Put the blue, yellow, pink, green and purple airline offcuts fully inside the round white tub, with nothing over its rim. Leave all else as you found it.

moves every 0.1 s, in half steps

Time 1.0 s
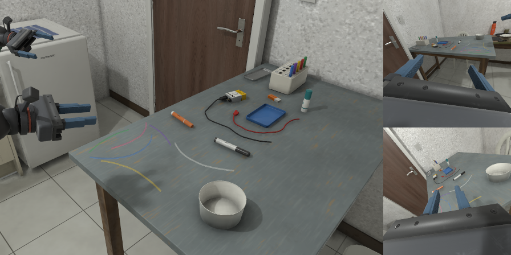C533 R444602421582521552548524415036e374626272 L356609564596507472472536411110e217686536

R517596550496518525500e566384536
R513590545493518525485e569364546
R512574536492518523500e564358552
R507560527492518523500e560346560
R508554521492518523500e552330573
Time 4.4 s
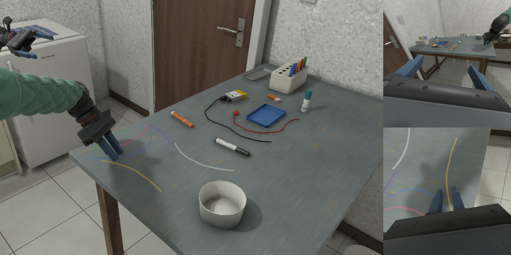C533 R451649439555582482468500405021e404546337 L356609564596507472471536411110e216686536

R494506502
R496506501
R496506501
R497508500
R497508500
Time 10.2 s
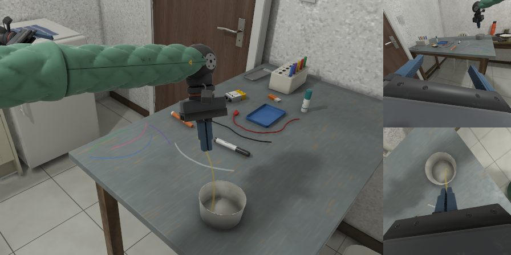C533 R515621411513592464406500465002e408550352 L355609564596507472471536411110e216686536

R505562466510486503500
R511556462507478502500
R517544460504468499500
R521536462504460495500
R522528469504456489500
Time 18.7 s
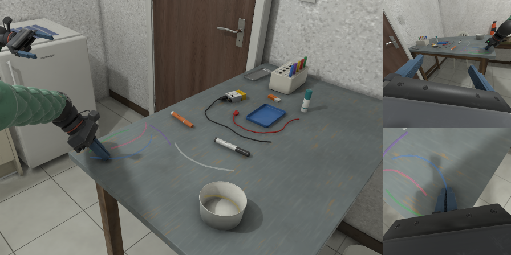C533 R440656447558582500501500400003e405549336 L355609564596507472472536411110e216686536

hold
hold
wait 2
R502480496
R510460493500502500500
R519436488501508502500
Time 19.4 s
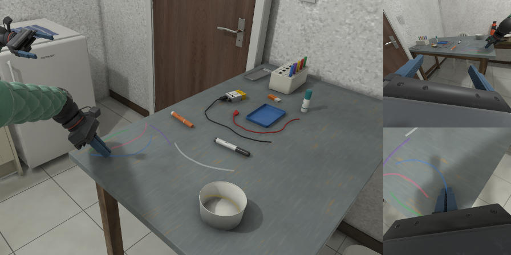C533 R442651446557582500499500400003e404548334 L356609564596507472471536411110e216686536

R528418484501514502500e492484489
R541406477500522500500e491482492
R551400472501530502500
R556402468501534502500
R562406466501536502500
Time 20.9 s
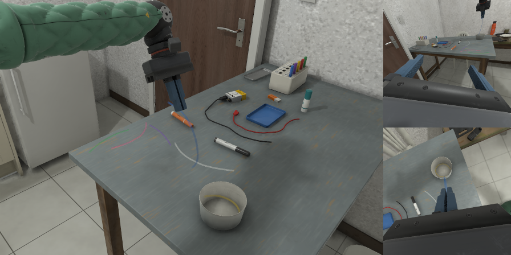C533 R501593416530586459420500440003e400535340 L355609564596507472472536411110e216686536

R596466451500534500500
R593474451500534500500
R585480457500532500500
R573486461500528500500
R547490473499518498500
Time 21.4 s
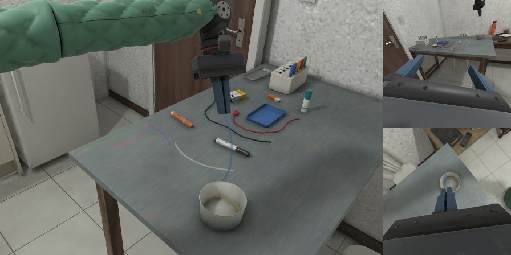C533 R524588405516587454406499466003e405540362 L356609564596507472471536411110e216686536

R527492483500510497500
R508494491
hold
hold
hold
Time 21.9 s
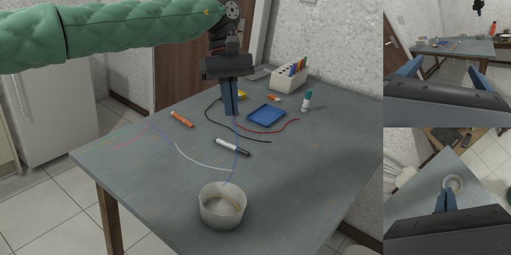C533 R527588404516587453405500468003e406543367 L355609564596507472472537411110e216686536

hold
R486512501501500502500
R475530503504500502500
R466550505507498502500
R460564507510496503500
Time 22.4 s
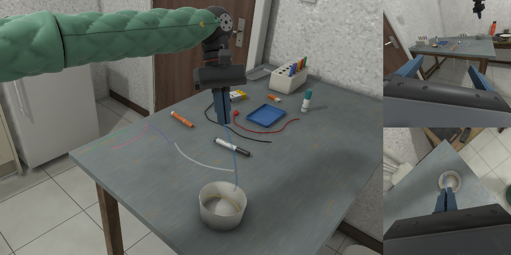C533 R522597405515589456406500467003e406543361 L355609564596507472471536411110e216686536

R461572504512494503500
R465570503514492505500
R470570500512490506500
R474572495512486506500
R482568489511480504500
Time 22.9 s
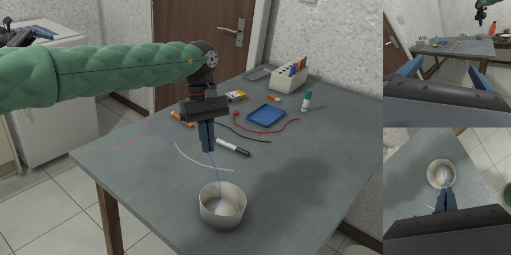C533 R515617405515593467410499457003e407548345 L356609564596507472471536411110e216686536

R488566481509472506500
R498560477508462504500
R507554475506456501500
R515542476505454496500
R517534480507454492500
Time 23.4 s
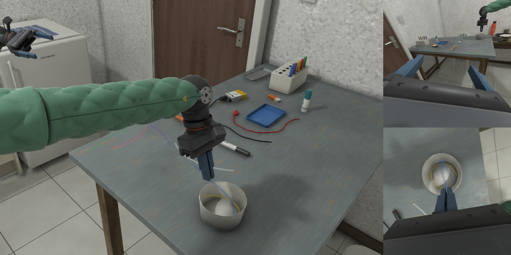C533 R517633399524595480432502427003e407557331 L355609564596507472471536411110e216686536

R515528484510456490500
R518524487513456488500
R517522490513456488500
R515522494513456488500
R513520498513456488500
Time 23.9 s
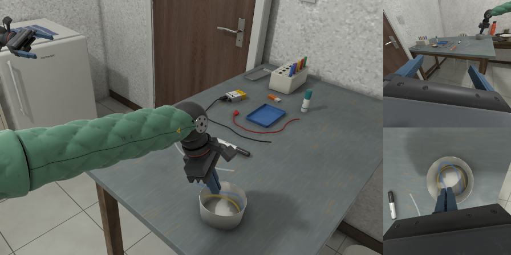C533 R523640397537593503467516407003e404566317 L355609564596507472471536411110e216686536

R512518499514456489500e498522484
R508518501514454492500
R508516504512454493500e503520500
R505518504512456493500e506514508
R504518505512456493500
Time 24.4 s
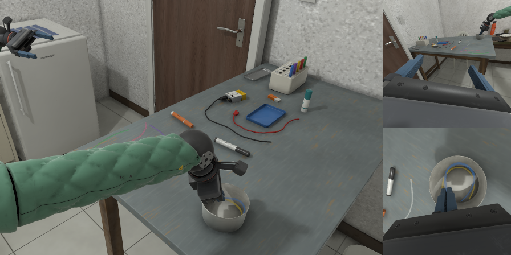C533 R526646398537589528505528404003e402572310 L355609564596507472471536411110e216686536

R501516504512458496500
R500516503512462496500e512512523
R498510504508472497500
R497500502506482498500
hold
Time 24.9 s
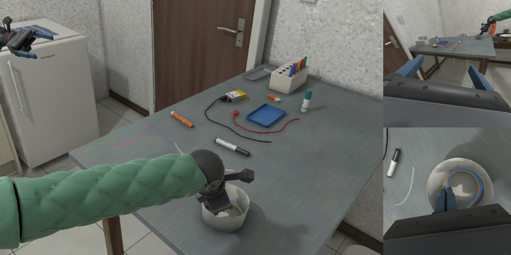C533 R526650399529584545534535413003e403575310 L356609564596507472471536411110e216686536

hold
hold
R496496501499500498539
R496498501
R494496499500500500500
hold
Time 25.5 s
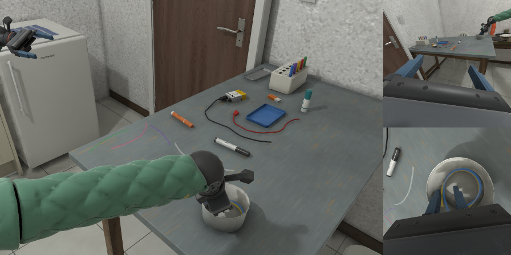C533 R526651399529584545534535413030e403576310 L355609564596507472471536411110e216686536

hold
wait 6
R494492499
hold
hold
hold
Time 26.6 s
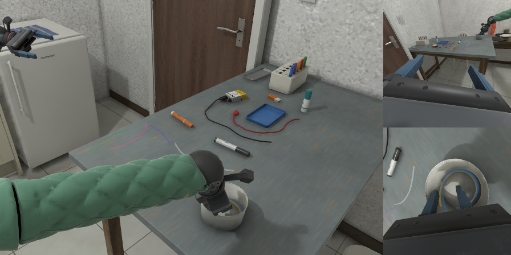C533 R526650399529584545534535413042e403576310 L355609564596507472471536411110e216686536

R496480498
R496462498
R493444500
R489432506
R474436519498498497500
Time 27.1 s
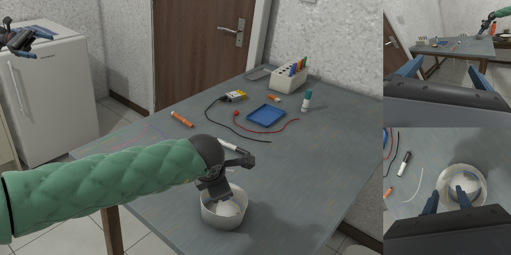C533 R525639400529584545534535413042e402574308 L355609564596507472471536411110e216686536

R456450535496496495500
R437472552494494492500
R420492567493492490496
R412502576493490490500
R407506579493490490492
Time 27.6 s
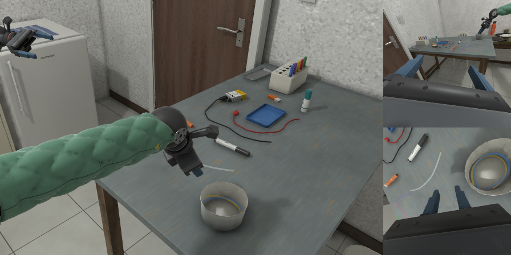C533 R507635416533584542543526414033e399572304 L355609564596507472471536411110e216686536

R407508576493490490500
R409510575494490489496
R408510578493490488500
R407510579492490489496e515470544
R407510579493490490500
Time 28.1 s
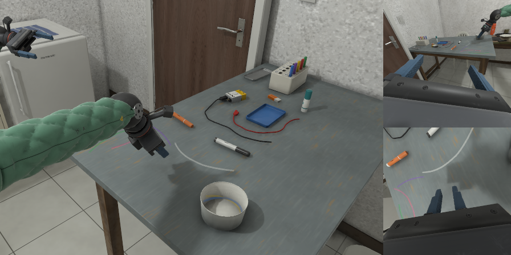C533 R485639435538584540552516416026e400567306 L355609564596507472471536411110e216686536

R408512578493490490496
R409512575494490489500
R414512572494490489500e517462567
R420512567493492490500e518466571
R427512562494492492500e518468574
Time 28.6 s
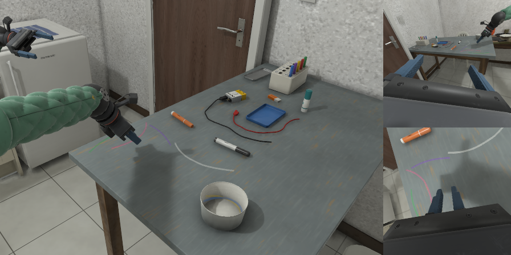C533 R461643457543582537560505420022e403557319 L355609564596507472472536411110e216686536

R435512556495494494500e515472571
R445508546495494494500
R461504529496496495500
R478500517
hold
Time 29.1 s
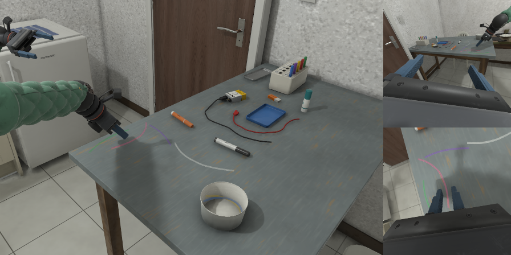C533 R450646466545581537563500422022e404552330 L355609564596507472472536411110e216686536

R494496502
hold
hold
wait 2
R499498498
hold
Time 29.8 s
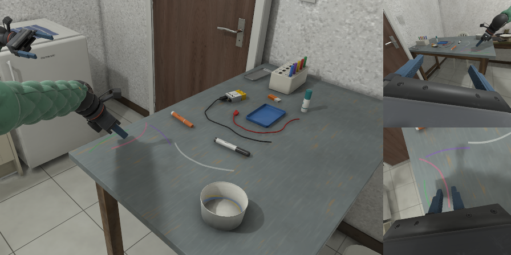C533 R450646466545581537563500422022e405552330 L355609564596507472472536411110e216686536

hold
hold
R500512503
R503528508500500497500
R506534511500502497500
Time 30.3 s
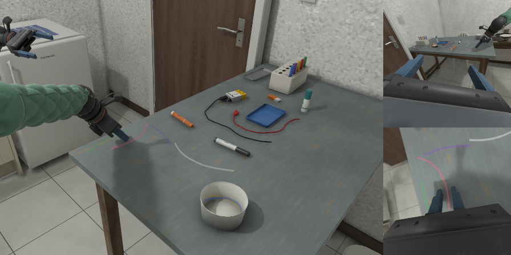C533 R451651467546581537563500422022e405552332 L355609564596507472472536411110e216686536

R506532511
R504524505
R498512501
R496504498e507510520
R497500500500500500478e506510515
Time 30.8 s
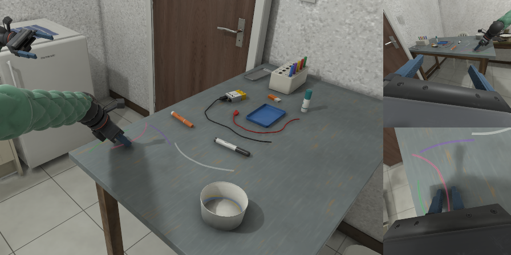C533 R452656468546581536562500422022e407554336 L355609564596507472472537411110e216686536

Re506506518
hold
hold
hold
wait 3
R505480494500502500500
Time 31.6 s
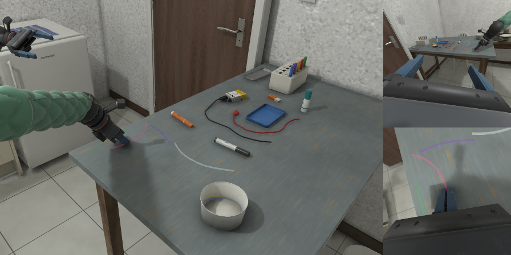C533 R452656468546581536562500422003e407554336 L355609564596507472472536411110e216686536

R515460486500506500500
R527440475500516500500
R537430465500528500500
R551424457501542502500e494482502
R562424449501554502500e496480511
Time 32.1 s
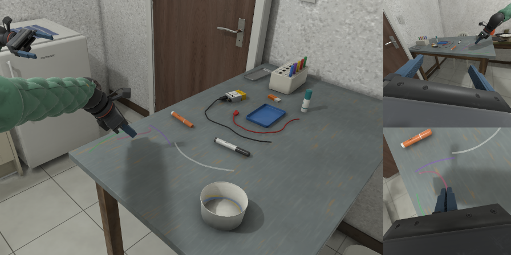C533 R461642461552581527545501411003e404550331 L355609564596507472472537411110e216686536

R565430444500558503500e497474522
R567432443500560503500e499474528
R571436438500562503500
R570442436500562503500
R574444435500562503500
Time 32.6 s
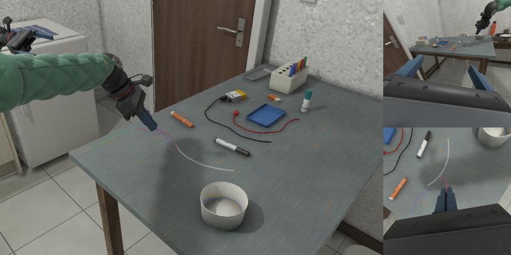C533 R478627447556583501498503400002e403544333 L356609564596507472471536411110e216686536

R572448436500560503500
R574448432500562503500
R573450434501562502500e511496562
R573454434500562500500
R574456432500562503500
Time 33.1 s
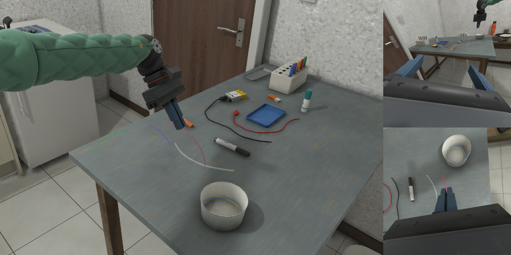C533 R501613428544585470439503421002e403540343 L355609564596507472472536411110e216686536

R572458436500560503500
R572460436500560503500
R566464441500554500500
R555468449500546500500
R537476463500532500500
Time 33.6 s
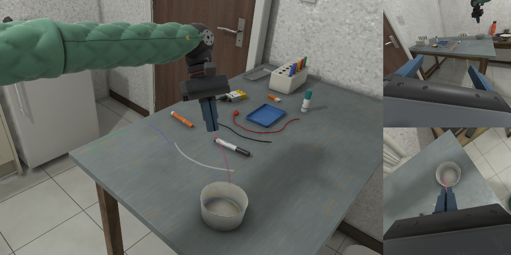C533 R520604412521586453408501460002e406543360 L356609564596507472472536411110e216686536

R519484478500518500500
R506492488499508498500
hold
hold
hold
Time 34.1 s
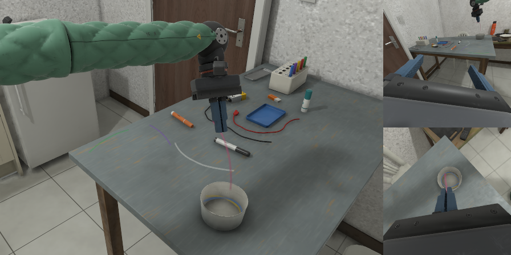C533 R523603409517586452405501469002e407545365 L355609564596507472472537411110e216686536

hold
hold
R494494499
hold
R494494499
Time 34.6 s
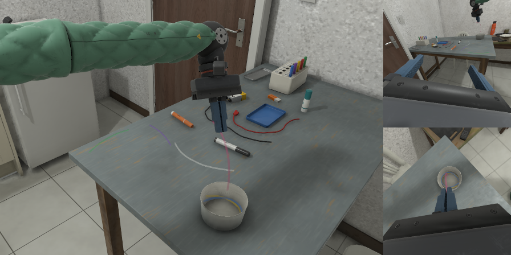C533 R523603409517586452405501468002e407545365 L355609564596507472471536411110e216686536

hold
hold
R489514498501500502500
R482534496502500503500
R479554488505498504500
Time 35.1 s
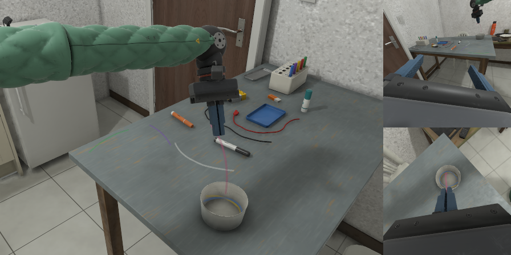C533 R522606410516586452405500468002e407546363 L355609564596507472471536411110e216686536

R478564484508498504500
R483568480510498503500
R491568477510494503500
R500566473508486504500
R509556468507478502500
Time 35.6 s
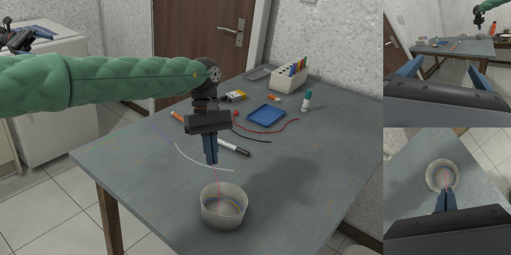C533 R519626404515590460407499463002e409552352 L355609564596507472472536411110e216686536

R516548468504468499500
R520536470505460496500
R521524477505456494500
R518518484507458490500
R515514494509458486500
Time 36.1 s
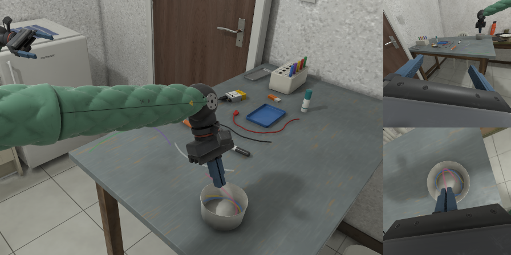C533 R525636398531591472426505433002e408557337 L355609564596507472471537411110e216686536

R512512496509458486500
R509510498510460487500
R507510502510458487500
R505512504509458488500
R502510503510458490500
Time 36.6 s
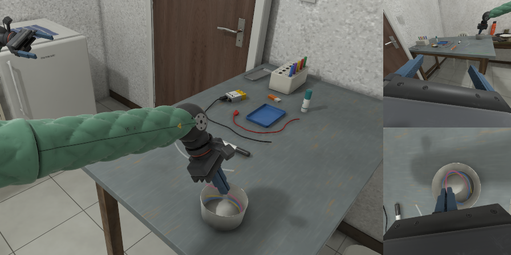C533 R528641398548588495458518411002e405564321 L355609564596507472471536411110e216686536

R499510506511456492500
R499512506511456492500
R498514507510456493500e498518487
R495512506511456494500
R493510508511456494500
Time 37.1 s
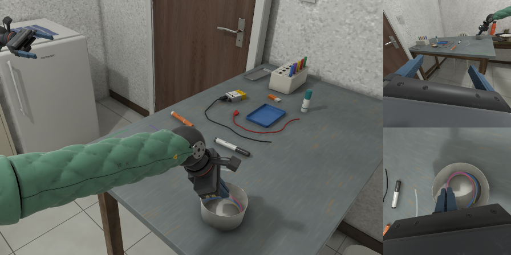C533 R529645400550584523498528404002e402571310 L355609564596507472471536411110e216686536

R491514502511458494500e504520499
R491512504509458496500
R491508504508462497500
R491506502506474498500
R493502500504484499500
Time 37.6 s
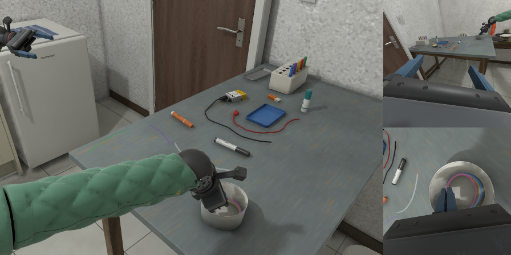C533 R528649401541579545530535411002e401577306 L356609564596507472471536411110e216686536

R493498500503492500500
hold
hold
R496496498500500500534
R496498498e509492523
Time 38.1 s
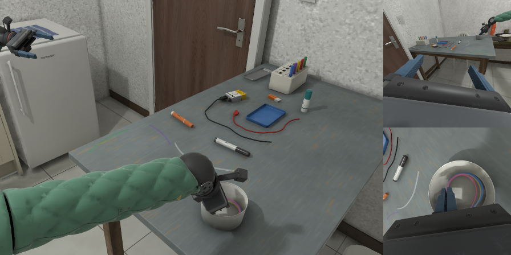C533 R527650401539579548534536413009e401578306 L355609564596507472471536411110e216686536

Re511490524
hold
hold
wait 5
R494492499
hold
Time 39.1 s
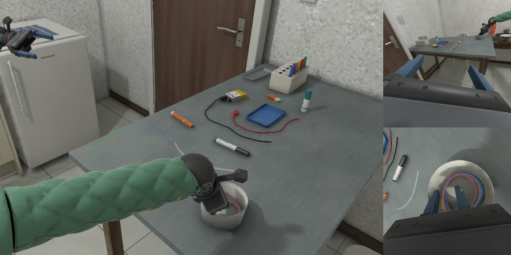C533 R527650401539579548534536413036e401577307 L355609564596507472471536411110e216686536

hold
hold
R494480499
R494462499
R493442500499500498500
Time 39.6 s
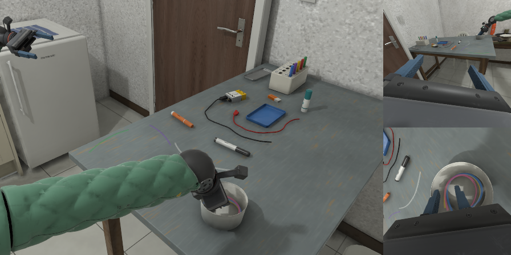C533 R527648401539579548534536413036e401577306 L356609564596507472471536411110e216686536

R486434505499498498500
R470438517498494497500
R450452530498490497500
R426474545495484494500
R407490556494480492497
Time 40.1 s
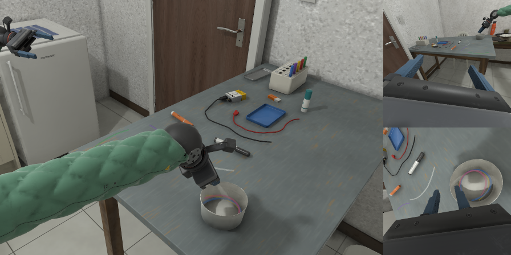C533 R517634407538579548541533415036e398576300 L355609564596507472471536411110e216686536

R398502561492478493500
R393506564492476493500
R396508565494478492500
R393510567494476492496
R394508566492476493500
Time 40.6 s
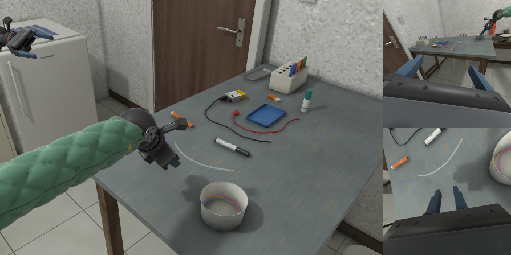C533 R491637425534579551560523423029e396578295 L355609564596507472471536411110e216686536

R392510565491476492497e510486520
R395510563493478490500e510486520
R395512563494478492500e513480528
R394510566494476492500e515470534
R396510565492476493496e517462540
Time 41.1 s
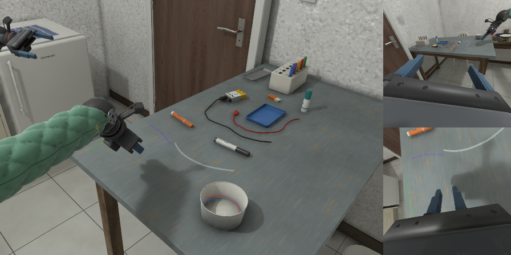C533 R463640442530580552576512436026e397576298 L355609564596507472471536411110e216686536

R401512561492478493500e520458550
R403514560494478492500e521460554
R409512555494480492500e519462553
R417508549495482494500
R427508542496484495500
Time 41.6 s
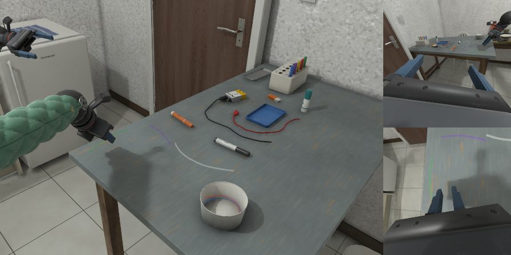C533 R439644458526581552587503451022e401567308 L355609564596507472471536411110e216686536

R441508534495488496500
R456506525498490497500
R472502516499494498500
R486498505
hold
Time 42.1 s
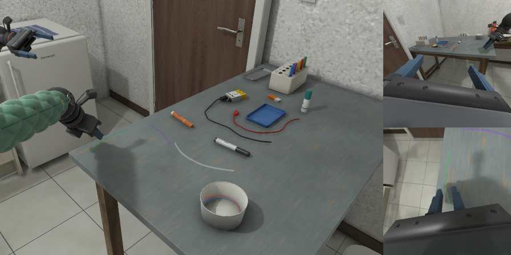C533 R429647464524582552591500458022e402562315 L355609564596507472471536411110e216686536

hold
R497496500
hold
R497498500
R500498500
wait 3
